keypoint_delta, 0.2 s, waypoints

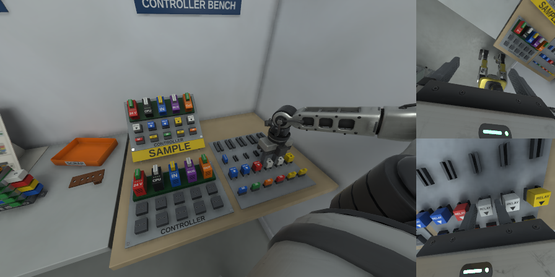R 241 442 403, 0 100 0, 95 0 31, 40. L -331 1 76, 0 100 0, 81 0 58, 110. Base. Head -36 38. Camera 472, 0 62 78, 100 0 0

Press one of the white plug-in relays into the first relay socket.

R501499500537500512461500488 L500501500 B500500500 E501500
